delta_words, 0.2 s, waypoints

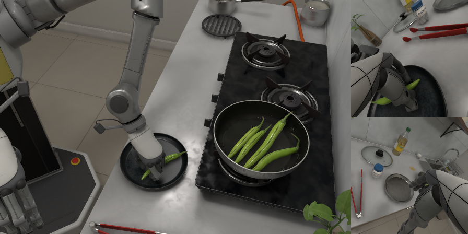R -277 556 307, 0 100 0, 47 0 -88, 104, tips 9 -10 133, 25 112 135, 7 113 135, -11 113 131. L -76 821 535, 0 100 0, -68 0 74, 12, tips 16 -31 122, 18 -70 124, 6 -47 80, -11 -44 71. Camera 835, 0 74 68, 100 -1 0

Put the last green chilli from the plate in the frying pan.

R right 0 tipaway 0 L down 5 away 1 tipaway 0 open 1t500500500i500501500m500500500r500500500
